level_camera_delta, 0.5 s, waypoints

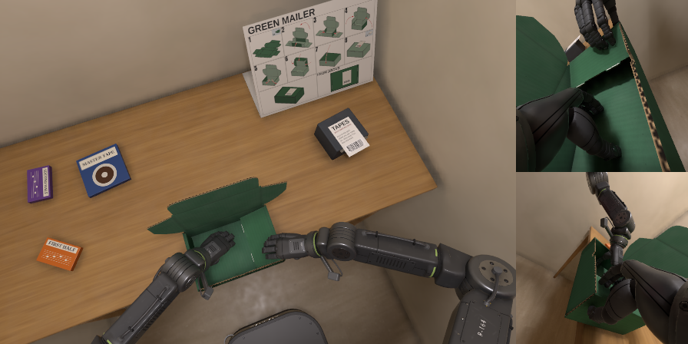R 53 918 89, -27 96 1, -96 -27 -4, 43, tips 13 16 104, 18 70 105, 4 73 105, -10 71 102, -23 71 92. L -107 974 100, 0 100 0, -70 1 -72, 62, tips 12 -1 105, 16 -74 105, 3 -77 105, -11 -79 102, -23 -80 90. Base. Camera 1788, 0 94 34, 100 0 0

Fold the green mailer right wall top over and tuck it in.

R492512513499468491481t500506500i500496500m500497500r500499500l500497500 L500510498498501501503t501500500i502497500m500498501r500501500l500500500 B500500500
